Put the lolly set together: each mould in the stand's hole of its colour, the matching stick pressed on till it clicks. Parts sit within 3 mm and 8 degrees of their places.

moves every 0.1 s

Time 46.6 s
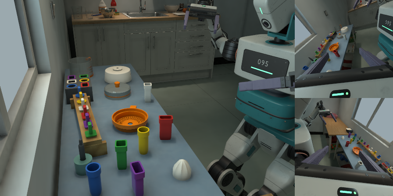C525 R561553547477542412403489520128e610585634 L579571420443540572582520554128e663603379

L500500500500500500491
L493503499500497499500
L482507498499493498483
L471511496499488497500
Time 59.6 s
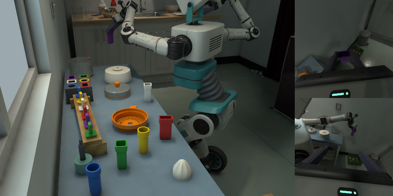C525 R577553699411542483477489597128e676585692 L430584703434566537549500587050e475572610

B500500577
B500500579
B500500581
B500500580
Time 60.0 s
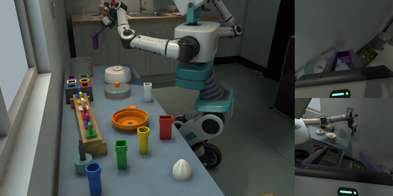C525 R554553696418542462454489588128e653585712 L411584663427566520527500596050e477572584

B500500579
R500500500 B500500577
B500500574
B500500569
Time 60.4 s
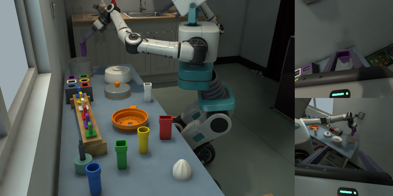C525 R533553687429542444434489575128e625585726 L402584621425566502503500600050e485572560

B500500564
B500500559
B500500553
B500500546
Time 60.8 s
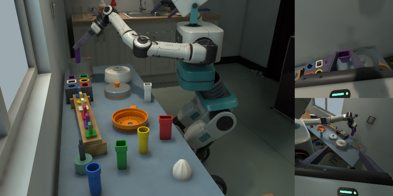C525 R519553676441542432422489561128e602585733 L402584587425566488485500599050e495572543

L500500501 B500500539
R501500501 B500500531
L500499501 B500500522
L500499501 B500500513
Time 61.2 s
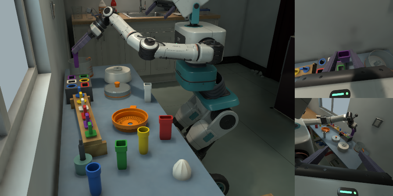C525 R513553670448542426416489553128e590585734 L405584570427566481475500597050e502572535

L500500502 B500500506
hold
hold
hold
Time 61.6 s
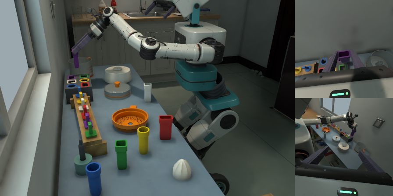C525 R512553669448542426416489552128e589585734 L405584569427566480474500596050e503572535

hold
L494508491
L488516483
L486520480
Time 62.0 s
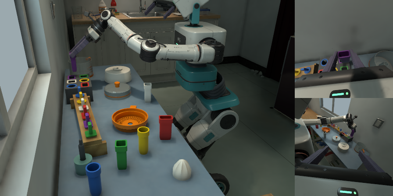C525 R512553669448542426416489552128e589585734 L402589564427566480474500596050e503574533

L488519482
L493519490
L497519496
L499521500
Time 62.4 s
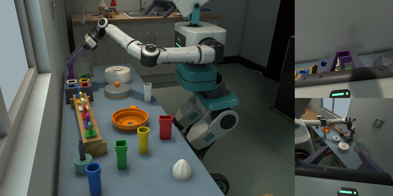C525 R512553669448542426416489552128e589585734 L399597560427566480474500596050e503579530

L500524501e501506493
L501530500
L501531499
L500526500
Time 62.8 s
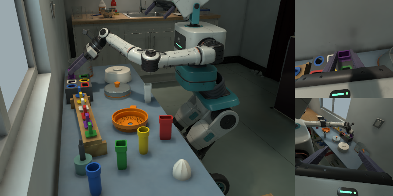C525 R512553669448542426416489552128e588585734 L399610560427565480474500596050e504584527

L500517500
L500508500
hold
L500500500
hold
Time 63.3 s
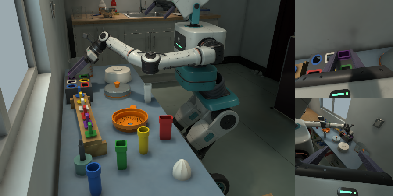C525 R512553669448542425416489552128e588585734 L399614560427566480474500596050e504586526

L500500500500499500510
L500500500500499500509
L500499500500500500500
hold
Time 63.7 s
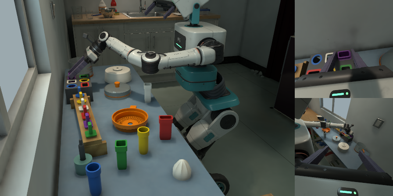C525 R512553669448542425416489552128e588585734 L399613560427566480473500596059e504586527

L500500500
hold
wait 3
L500490499
L501480497500500500507
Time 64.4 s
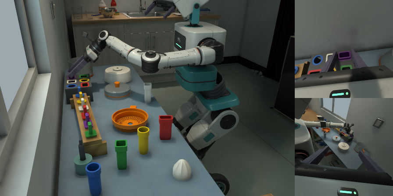C525 R512553669448542426416489552128e588585734 L399610560427566480473500596059e504585527

L502472490
L504471481500500501500
L506480471
L506494466499500501500
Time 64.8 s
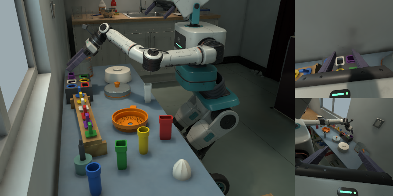C525 R512553669448542425415489552128e588585734 L401601550427565479473500596066e506581520

L505501471499500501500
L504504481500500501500
L502503491
hold
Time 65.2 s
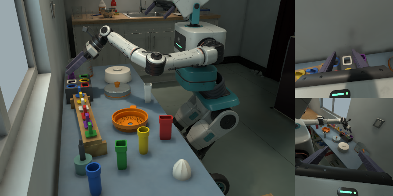C525 R512553669448542425416489552128e588585734 L403602543426564479473500596066e509583513

hold
L500500500 B500500501
B500500507
B500500520
L500500499 B500500534
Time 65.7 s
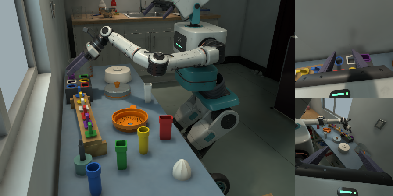C525 R510553667451542423413489549128e585585734 L405602536427564476469500595066e511583511

L500500498 B500500547
R499500499 B500500557
L500500499 B500500565
B500500570
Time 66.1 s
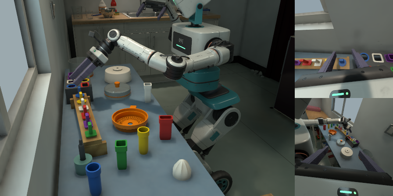C525 R500553652466542416406489532128e563585733 L421602504432564463452500588066e528583500

L501500499 B500500572
B500500570
B500500566
B500500559
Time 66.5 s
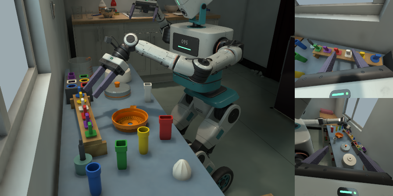C525 R492553634485542411401489511128e536585726 L447602473441564450435500576066e553583491

L499500501 B500500549
B500500537
L499500501 B500500524
R500500501 L499500501 B500500510
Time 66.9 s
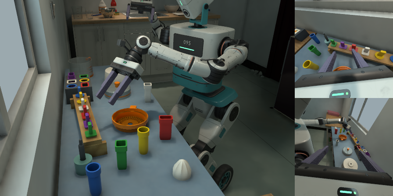C525 R489553625494542410401489501128e522585720 L461602460447564444428500569066e567583489

L499500501
R500500501
L500500500
hold
hold
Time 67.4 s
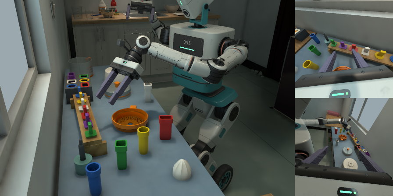C525 R489553625494542410401489502128e522585720 L460602460447564444428500569066e566583489

L509500492
L520500483499500501500
L530500474499500502500
L535500470499500502500
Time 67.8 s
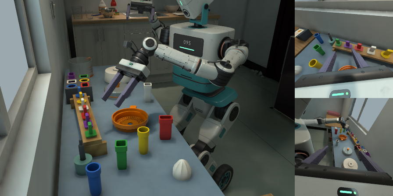C525 R489553625494542410401489502128e522585720 L468602454446562443428500569066e575585484

L538499468498500501500
L538499467498501501500
L538500467499501501500
L537500468499500502500
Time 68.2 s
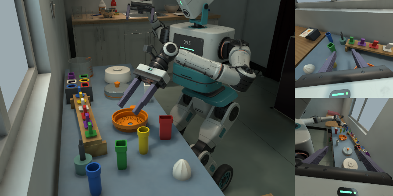C525 R489553625494542410401489502128e522585720 L485601439444560442428500570066e593587477

L533504472
L528508476498500501500
L518514485
L508518493
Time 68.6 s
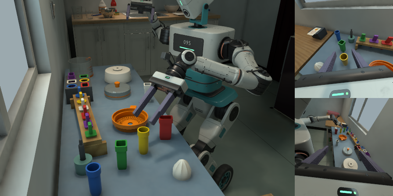C525 R489553625494542410401489502128e522585720 L497605429443557441428500570066e606590476

L502512498
hold
L500500500
hold
L499501500
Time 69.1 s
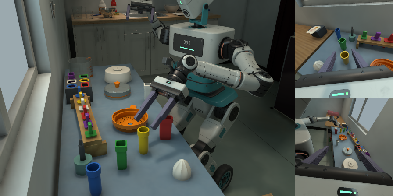C525 R489553625494542410401489502128e522585720 L497608428443557441428500570066e608591476

L498507498
L497514496500500500460
L496516496500500500460
L496513497500500500460
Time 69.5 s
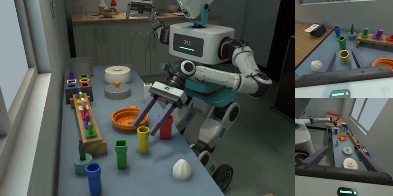C525 R489553625494542410401489502128e522585720 L496614427443557441428500570066e607593476

L498507498
hold
L500501500500500500460
L500500500500500500490
L500500500500500500490
L500500500500500500490
hold
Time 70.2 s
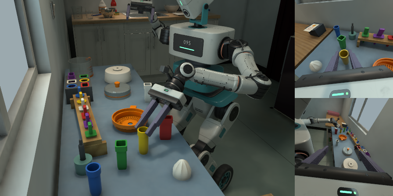C525 R489553625494542410401489502128e522585720 L496615427443557441428500570039e606594476

hold
L500487500
L500472500
L499459502
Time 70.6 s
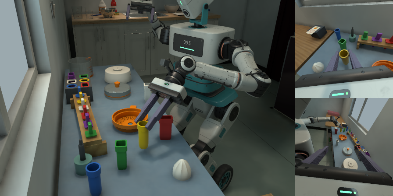C525 R489553625494542410401489502128e522585720 L496607427443557441428500570039e606592476

L497453505501501500500e490477498
L492453514500504500500
L487458524500506500500
L481471535500509500500
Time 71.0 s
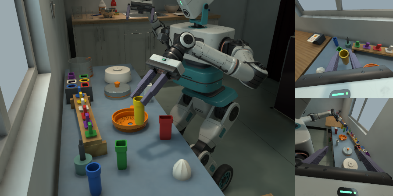C525 R489553625494542410401489502128e522585720 L491587435439557445433500574039e600583476

L476483542500511500500
L474492546500512500500
L474497548500513500500
L474500548500513501500
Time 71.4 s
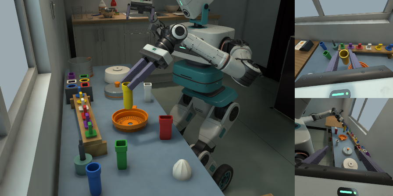C525 R489553625494542410401489502128e522585720 L480584455430557458448500586039e594581477

L474501549500513501500
L474500548500513500500
L474500548500513500500
L473500548500513500500
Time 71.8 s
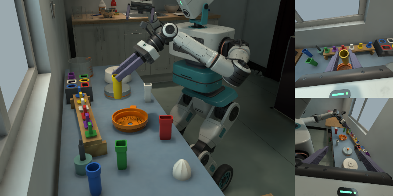C525 R489553625494542410401489502128e522585720 L468584477423557472466500594039e586582479

L472500547500514500500
L472499547500514500500
L473500547500513500500
L472500547500513500500
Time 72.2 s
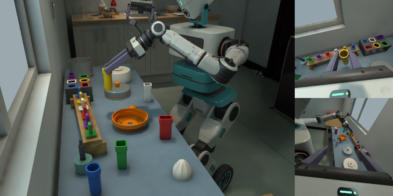C525 R489553625494542410401489502128e522585720 L456584498419558488486501599039e575581484

L471500546500513501500
L472500546501512501500
L472500545500512500500
L472499546500512500500
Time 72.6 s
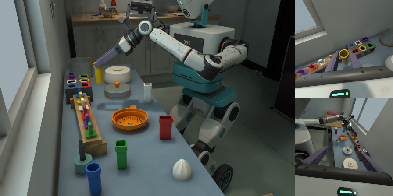C525 R489553625494542410401489502128e522585720 L443584518418558504505500600039e563580492

L472499546500512501500
L473500543500512501500
L476501539500511500500
L483502529500507500500
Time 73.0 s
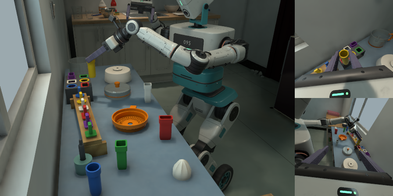C525 R489553625494542410401489502128e522585720 L432585537420558518522500597039e551578503

L490502517500504501500
L495501507
L499501502
hold
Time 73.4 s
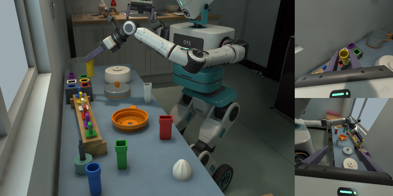C525 R489553625494542410401489502128e522585720 L430585540420557520524500597039e549578506

hold
L492505507
L483509515
L478512521
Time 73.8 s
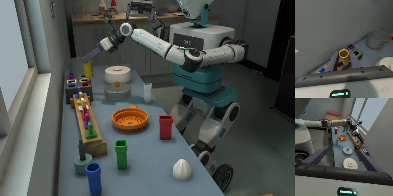C525 R489553625494542410401489502128e522585720 L425588544421557520525500597039e546578510

L479513521500500500500
L484513515
L490514509
L495516504
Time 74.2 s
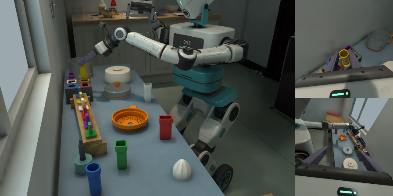C525 R489553625494542410401489502128e522585720 L419594550421557520525500597039e542579518

L498517501
L500520500
L501524499
L501529500
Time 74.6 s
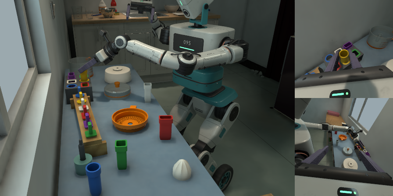C525 R489553625494542410401489502128e522585720 L419604550420557520525500597039e542584517

L500530500
L500523500
L501514500
L501507500
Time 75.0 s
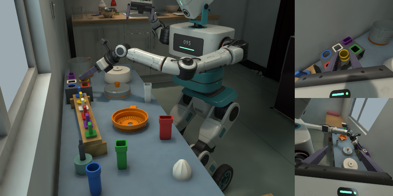C525 R489553625494542410401489502128e522585720 L419613550420557520525500597039e543590516

hold
hold
L501500500500500499510
L501500500500500500509
hold
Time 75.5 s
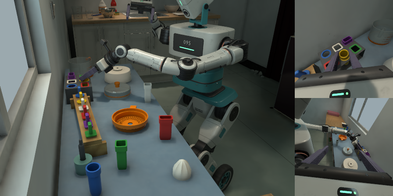C525 R489553625494542410401489502128e522585720 L419613550420557520525500597039e543590516

hold
hold
hold
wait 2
L501486498
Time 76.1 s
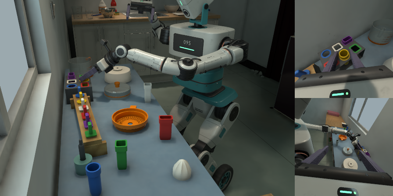C525 R489553625494542410401489502128e522585720 L419613550420557520525500597048e543590516

L504473495
L515470485500499499500
L526474474500498499503
L533485465500498499500
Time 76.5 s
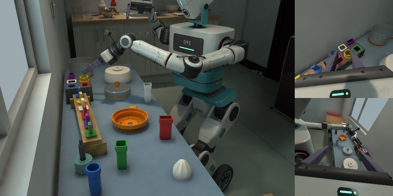C525 R489553625494542410401489502128e522585720 L427600542420557518523500597050e547585509

L536495462500498498504
L537500461500498498500
L537501461500498499500
L537502460500497498500
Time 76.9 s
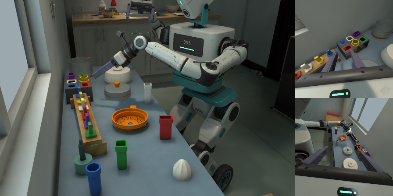C525 R489553625494542410401489502128e522585720 L443600524421559515519500598052e561588493

L537502460500497498503
L537501461500498498500
L538502461500498498500
L538501461500497499500
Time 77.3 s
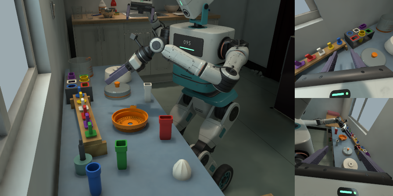C525 R489553625494542410401489502128e522585720 L460600507421561512515500599055e578590483

L537501462500497498500
L537501462500498498500
L537500461500498499500
L538501461500497498500
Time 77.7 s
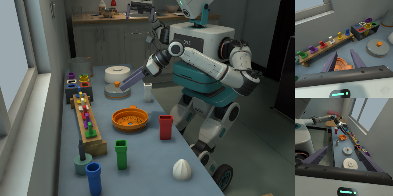C525 R489553625494542410401489502128e522585720 L477600490422562508511500599055e595591477

L537501462500497498500
L537501462500498498500
L538501461500498499500
L538500461500497499500
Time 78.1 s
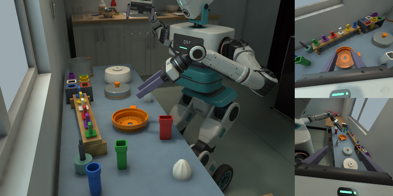C525 R489553625494542410401489502128e522585720 L494601472423563505507500600055e611591476

L537500462500497498500
L537500462500497498500
L537502462
L534505465500498499500
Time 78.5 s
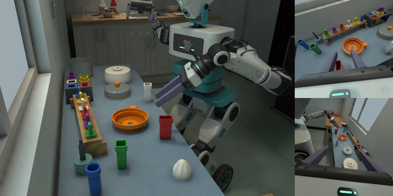C525 R489553625494542410401489502128e522585720 L510601456424565503503500600055e625590477

L529509470500497499500
L519516481
L509520491
L502514497
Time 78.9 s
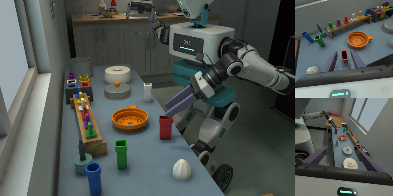C525 R489553625494542410401489502128e522585720 L518608449424565501501500600055e632591478

hold
hold
L500500500
hold
L499504500
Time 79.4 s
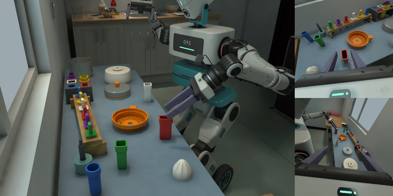C525 R489553625494542410401489502128e522585720 L517608449424565501501500600055e632591478

L496511500
L494515500500499499460
L494515500500499499460
L496510501500499500460
